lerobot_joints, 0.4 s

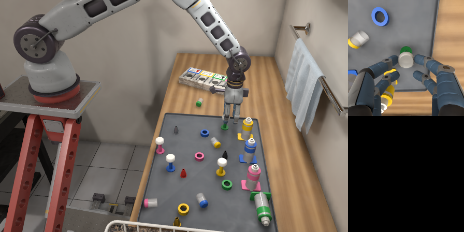R joints 77 59 82 0 38 -81, 326 -634 63, 0 0 -100, 100 6 0, 29, tips 18 -21 147, 18 23 147, -18 22 146, -18 -22 146. Torso joints 562. Base. Camera -582 -596 739, 78 17 -60, 20 -98 -1
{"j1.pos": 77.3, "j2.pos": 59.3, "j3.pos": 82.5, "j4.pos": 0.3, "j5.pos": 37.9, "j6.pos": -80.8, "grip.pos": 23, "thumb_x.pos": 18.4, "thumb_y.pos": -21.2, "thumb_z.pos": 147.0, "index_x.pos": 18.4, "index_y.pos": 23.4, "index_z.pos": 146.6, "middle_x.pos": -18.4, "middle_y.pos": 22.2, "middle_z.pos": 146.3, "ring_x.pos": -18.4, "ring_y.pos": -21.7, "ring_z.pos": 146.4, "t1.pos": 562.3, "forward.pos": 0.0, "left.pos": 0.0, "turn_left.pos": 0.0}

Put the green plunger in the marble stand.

{"j1.pos": 77.3, "j2.pos": 59.3, "j3.pos": 82.5, "j4.pos": 0.3, "j5.pos": 37.9, "j6.pos": -80.8, "grip.pos": 23, "thumb_x.pos": 18.4, "thumb_y.pos": -21.2, "thumb_z.pos": 146.0, "index_x.pos": 18.4, "index_y.pos": 24.4, "index_z.pos": 146.6, "middle_x.pos": -18.4, "middle_y.pos": 15.9, "middle_z.pos": 146.3, "ring_x.pos": -18.4, "ring_y.pos": -15.6, "ring_z.pos": 146.4, "t1.pos": 562.3, "forward.pos": -0.2, "left.pos": 0.0, "turn_left.pos": 0.0}
